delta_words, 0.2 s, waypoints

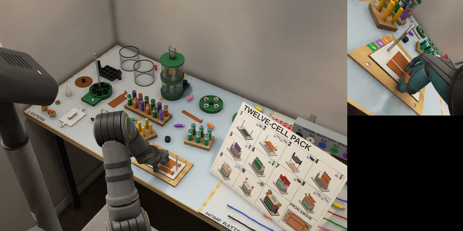R -44 1200 966, 3 100 -3, 57 1 82, 11, tips 14 23 91, 14 56 91, 6 37 61. Base. Camera 2029, 0 69 72, 100 0 0

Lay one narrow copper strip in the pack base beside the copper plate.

R right 1 away 1t500500499i500500500m500500500 B500500500
